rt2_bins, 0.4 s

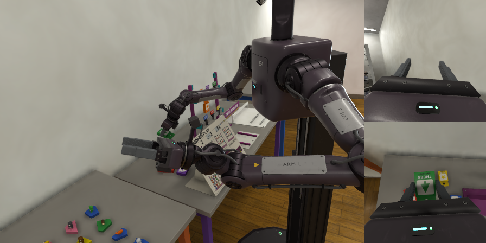R 544 -397 204, 45 -39 -80, -53 -84 10, 52. L 579 383 545, 92 9 38, 19 -96 -23, 74. Base. Camera 454 889 800, -1 -92 -39, -99 6 -11

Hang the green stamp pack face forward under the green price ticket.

0 128 128 128 128 128 128 137 128 128 128 128 128 128 84 136 170 111
